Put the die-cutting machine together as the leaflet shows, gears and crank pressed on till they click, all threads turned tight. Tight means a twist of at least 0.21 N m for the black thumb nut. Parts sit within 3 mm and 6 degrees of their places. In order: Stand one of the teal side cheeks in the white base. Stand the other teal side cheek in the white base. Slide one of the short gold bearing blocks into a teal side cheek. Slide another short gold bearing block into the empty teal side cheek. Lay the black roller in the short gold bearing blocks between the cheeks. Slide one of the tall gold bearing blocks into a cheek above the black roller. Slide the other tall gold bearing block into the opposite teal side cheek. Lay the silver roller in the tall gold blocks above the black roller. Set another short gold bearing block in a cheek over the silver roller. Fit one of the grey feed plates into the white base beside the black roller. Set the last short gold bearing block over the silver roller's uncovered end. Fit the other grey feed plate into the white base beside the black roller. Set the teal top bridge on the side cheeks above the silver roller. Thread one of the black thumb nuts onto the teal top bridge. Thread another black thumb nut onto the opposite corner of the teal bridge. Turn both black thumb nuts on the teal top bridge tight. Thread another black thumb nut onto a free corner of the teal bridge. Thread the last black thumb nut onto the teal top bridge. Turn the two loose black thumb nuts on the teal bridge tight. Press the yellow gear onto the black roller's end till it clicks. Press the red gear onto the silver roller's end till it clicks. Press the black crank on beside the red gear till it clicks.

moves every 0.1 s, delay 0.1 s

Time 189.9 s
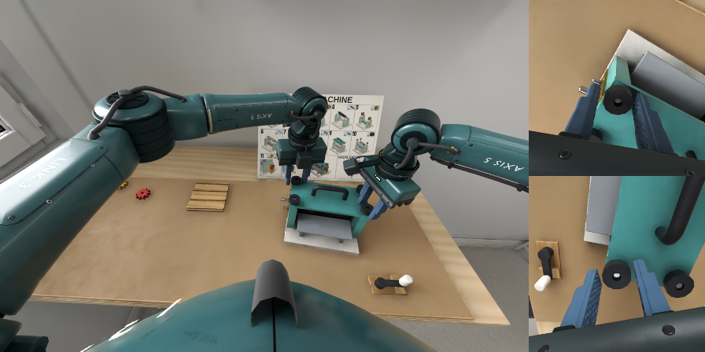C545 R566599322500600499465501594036e625544276 L526599345501600498598499520036e457537315

R500500500500445500500e500498500 L499500500500445500500
R500500500500445500500 L500500500500445500500
R500500500500445501500 L500500500500445500500
R500501500500446501500 L500500499500446500500
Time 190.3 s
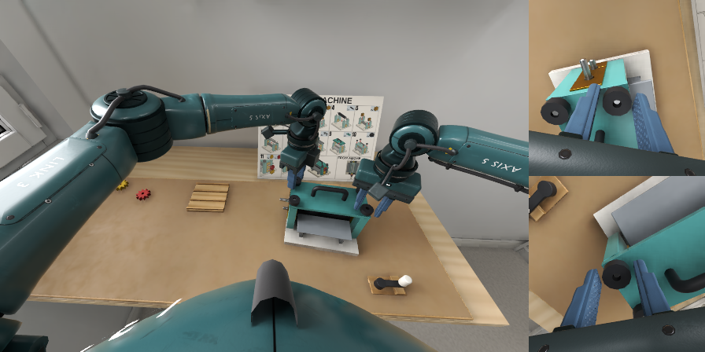C545 R566600323501600500407501537036e625544276 L525600345502600499551500586036e456537315

R501500500500446500500e501496500 L500500499500445500500e499494500
R500500500500445500500 L500500499500445500500
R500499500500444501500 L501499500500445500500
R500500500500445501500 L501499500501445500500
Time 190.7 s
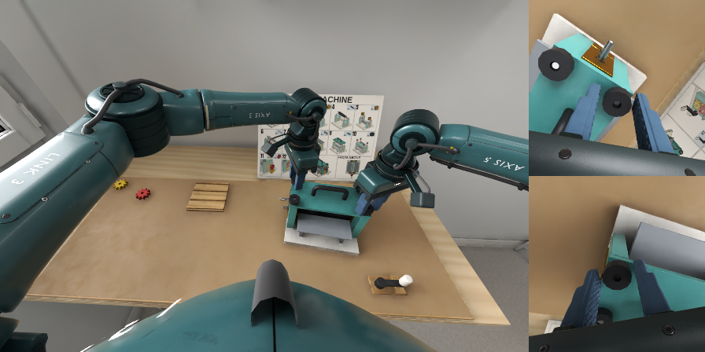C545 R566599323501600500410501456036e625543276 L525599345502600500470501596036e456534315

R500500500500446500500 L500500500501446500500
R500500500500445500500e500498500 L500500500500445500500
R500500500500445500500 L500500500500445500500
R501501500500446500500 L501501500500446500500
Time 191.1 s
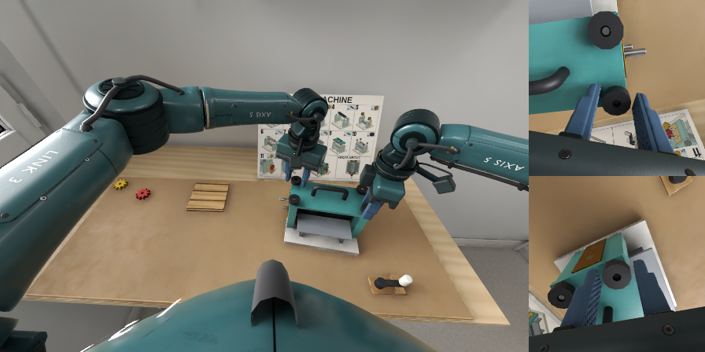C545 R566600323500600500473500404036e625543276 L526599345501600501409501542036e457533315

R500500500500446501500 L501501500500445500500
R500499500500445501500e500498500 L500500500500445500500
R500500500500445500500 L500499500500445500500
R500500500500445500500 L501499500500445500500
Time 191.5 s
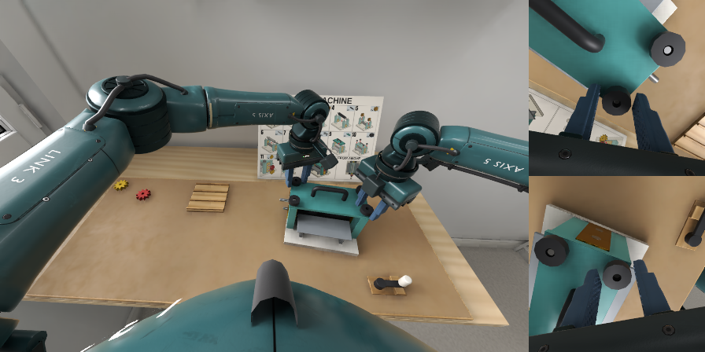C545 R566600323500600500552500415036e625543276 L526600345500600501408500462036e458532315

R500500500500445501500 L501500500500446500500e502493498
R500500500500445501500e499497501 L500501500500446500500
R500500500500446500500 L500500501500445500500
R500500500500450500500 L500499501500449500500
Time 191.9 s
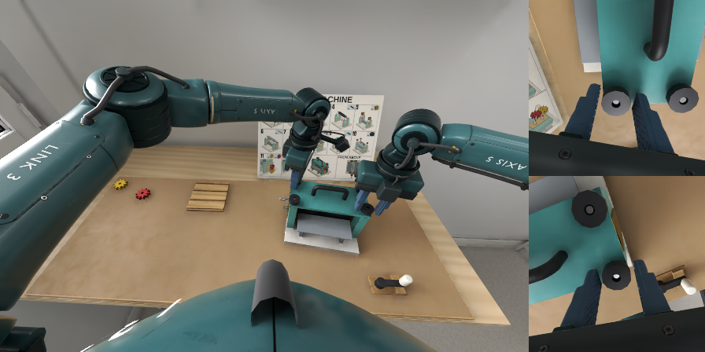C545 R566599322500600500598500483036e625542276 L526599345500600500467500406036e459530314

R500501500500469500500 L500500500500469500500
R500500500500489500500 L500500500500489500500
R500500500500498500500
hold
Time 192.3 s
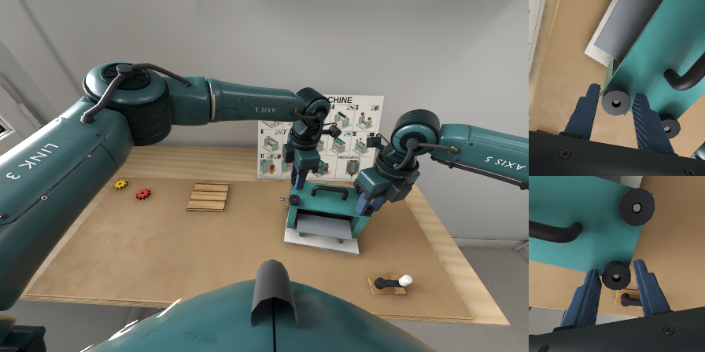C545 R566599323500600499595500530036e625542276 L526599345500600499516499401036e460529314

hold
R500500500500524500464 L500500500500523500464
R500500500500547500500 L500500499500546500500
R500500500500554499500e501497500 L500501499500555500500
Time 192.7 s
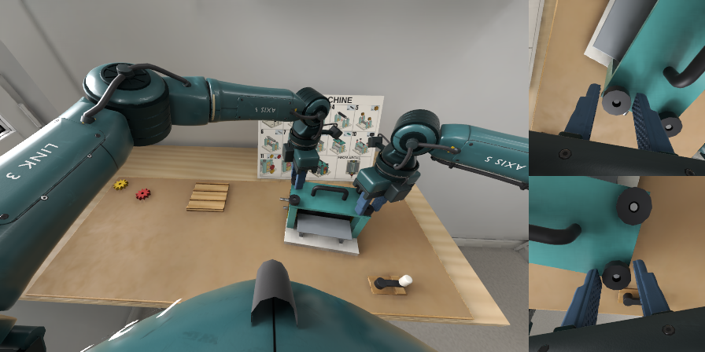C545 R566599323500600499599500517031e625542276 L526599345500600499502499400036e459529314

R500500500500555499500 L500501499500555500500
R500500500500555500500 L500501499500555500500
R500500500500555499500 L500501499500555500500
R500500500500555499500 L500501499500555500500
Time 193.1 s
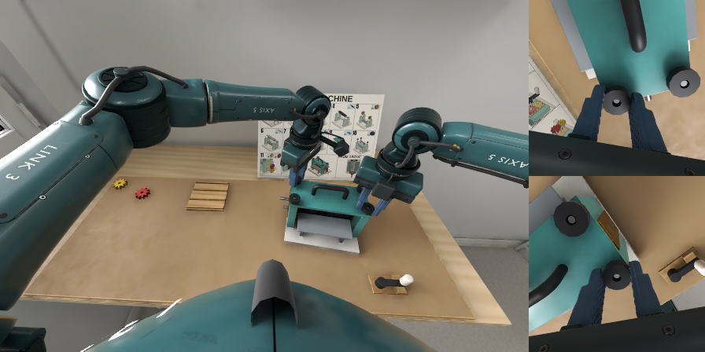C545 R566599322500600500579500439027e625541276 L526598345500600500428500431027e458530314

R500500500500555500500 L500501499500555500500
R500500500500555500500 L500501500500555500500
R500500500500555499500e499499501 L500501500500555500500
R500500500499554499500 L499501500500555500500
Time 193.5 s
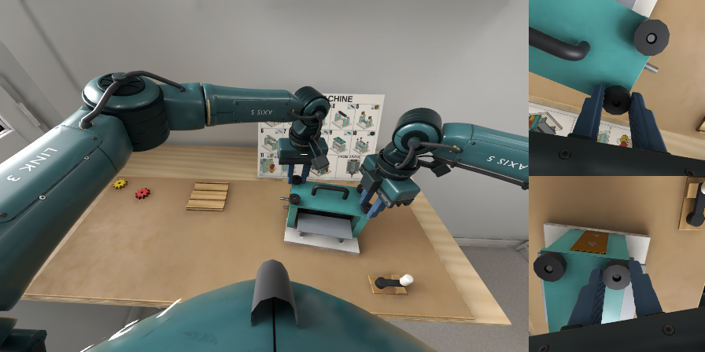C545 R566599322500600500507500400027e625542276 L526598345501600501400501508027e457532315

R500500500499555500500 L499501500500555500500
R500500500500556500500 L500501500500555500500
R500500500500555500500 L500501500500555500500
R500500500499554500500e500497501 L500501500500555500500
